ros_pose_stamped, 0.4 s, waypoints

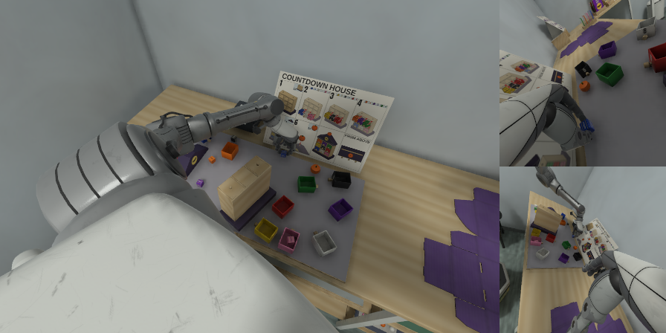R 570 -190 331, 0 0 -100, 26 96 0, 104, tips 9 -10 133, 25 112 135, 6 113 135, -11 113 131. L 597 448 49, 0 1 -100, -60 80 0, 7, tips 16 -33 134, 17 -67 135, 7 -47 70, -11 -45 61. Base. Head 51 53. Camera 104 58 761, 38 47 -80, 78 -63 0
right_pose: {position: {x: 0.5701, y: -0.1902, z: 0.3307}, orientation: {x: -0.133, y: -0.991, z: -0.001, w: 0.002}}
right_gripper: {position: 0.1037}
right_thumb: {thumb_x: 0.0087, thumb_y: -0.0101, thumb_z: 0.1330}
right_index: {index_x: 0.0249, index_y: 0.1124, index_z: 0.1349}
right_middle: {middle_x: 0.0065, middle_y: 0.1128, middle_z: 0.1353}
right_ring: {ring_x: -0.0114, ring_y: 0.1132, ring_z: 0.1313}
left_pose: {position: {x: 0.5972, y: 0.4479, z: 0.0495}, orientation: {x: -0.315, y: 0.949, z: 0.003, w: 0.001}}
left_gripper: {position: 0.0074}
left_thumb: {thumb_x: 0.0157, thumb_y: -0.0333, thumb_z: 0.1340}
left_index: {index_x: 0.0171, index_y: -0.0666, index_z: 0.1353}
left_middle: {middle_x: 0.0069, middle_y: -0.0472, middle_z: 0.0695}
left_ring: {ring_x: -0.0106, ring_y: -0.0450, ring_z: 0.0614}
base: {forward: 0.0000, left: 0.0000, turn_left: 0.000}
head: {pan: 0.889, tilt: 0.919}

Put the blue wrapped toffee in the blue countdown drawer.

right_pose: {position: {x: 0.5701, y: -0.1902, z: 0.3307}, orientation: {x: -0.132, y: -0.991, z: 0.001, w: -0.001}}
right_thumb: {thumb_x: 0.0088, thumb_y: -0.0099, thumb_z: 0.1331}
right_index: {index_x: 0.0249, index_y: 0.1122, index_z: 0.1349}
right_middle: {middle_x: 0.0065, middle_y: 0.1127, middle_z: 0.1354}
right_ring: {ring_x: -0.0114, ring_y: 0.1130, ring_z: 0.1314}
left_pose: {position: {x: 0.5633, y: 0.5013, z: 0.0695}, orientation: {x: -0.516, y: 0.857, z: 0.000, w: 0.002}}
left_gripper: {position: 0.0000}
left_thumb: {thumb_x: 0.0166, thumb_y: -0.0446, thumb_z: 0.1311}
left_index: {index_x: 0.0186, index_y: -0.0568, index_z: 0.1325}
left_middle: {middle_x: 0.0069, middle_y: -0.0481, middle_z: 0.0686}
left_ring: {ring_x: -0.0106, ring_y: -0.0457, ring_z: 0.0608}
base: {forward: 0.0002, left: -0.0001, turn_left: -0.001}
